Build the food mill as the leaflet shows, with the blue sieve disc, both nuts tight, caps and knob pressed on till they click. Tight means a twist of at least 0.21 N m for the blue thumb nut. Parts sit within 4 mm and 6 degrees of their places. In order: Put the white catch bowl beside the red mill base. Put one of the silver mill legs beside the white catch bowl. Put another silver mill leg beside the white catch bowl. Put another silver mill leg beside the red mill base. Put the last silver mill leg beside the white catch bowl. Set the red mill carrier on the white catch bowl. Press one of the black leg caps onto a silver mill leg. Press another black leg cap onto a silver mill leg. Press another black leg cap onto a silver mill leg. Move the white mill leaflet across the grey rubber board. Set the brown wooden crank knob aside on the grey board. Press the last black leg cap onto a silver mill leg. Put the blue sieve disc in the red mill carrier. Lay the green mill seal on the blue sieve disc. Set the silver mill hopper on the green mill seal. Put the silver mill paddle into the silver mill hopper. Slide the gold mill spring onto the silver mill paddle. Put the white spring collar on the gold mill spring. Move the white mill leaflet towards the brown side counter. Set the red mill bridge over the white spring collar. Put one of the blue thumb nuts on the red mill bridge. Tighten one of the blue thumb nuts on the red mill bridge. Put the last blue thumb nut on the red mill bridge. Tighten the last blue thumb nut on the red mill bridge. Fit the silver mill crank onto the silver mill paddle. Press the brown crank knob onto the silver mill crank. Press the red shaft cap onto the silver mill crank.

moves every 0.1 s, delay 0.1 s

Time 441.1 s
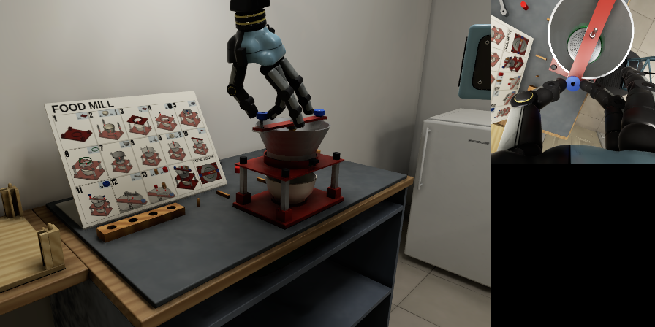C517 R512532453514595528590500456023t500476675i530594677m500522677r470595676e565371454

R500499499
R499494497
R497490493
R496491490
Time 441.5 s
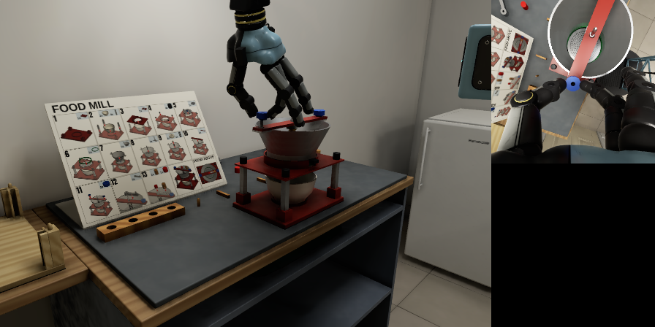C517 R511530452514595528590500456023t500476675i530594677m500522677r470595676e565370453

R496496489
R496499493
R498499497
hold
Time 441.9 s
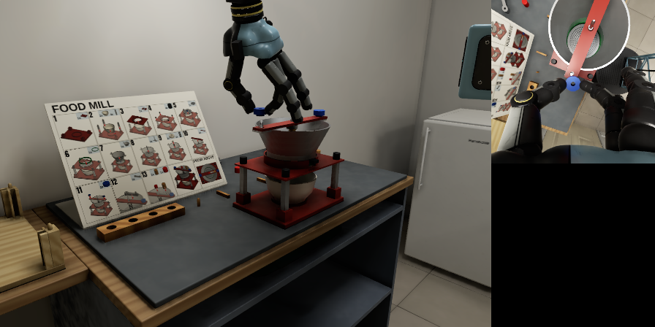C517 R510529448514595528590500456023t500476675i530594677m500522677r470595676e565369451

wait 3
R500500500
hold
hold
R500500501
R501501503
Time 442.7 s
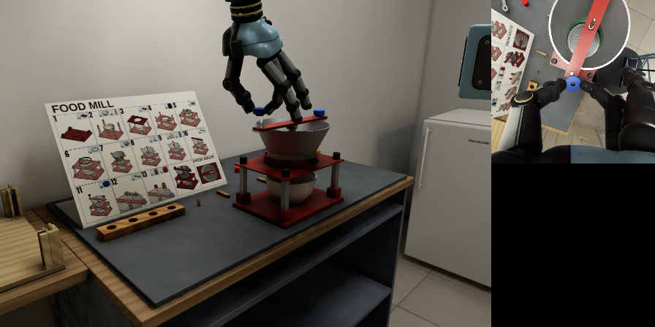C517 R510529448514595528590500456023t500476675i530594677m500522677r470595676e565369451

R502502505
R502502505
R502502505
R502502505
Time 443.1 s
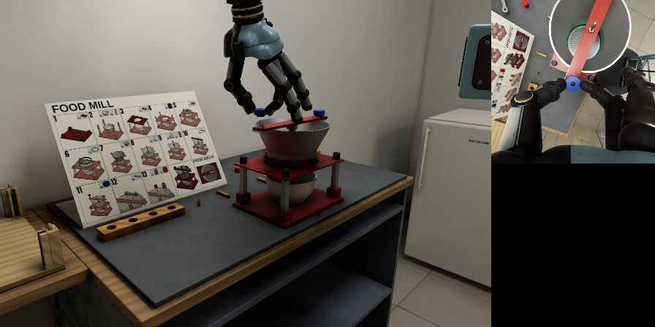C517 R511529450514595528590500456023t500476675i530594677m500522677r470595676e565370452

R503502505
R503501505
R501502503
R500503501
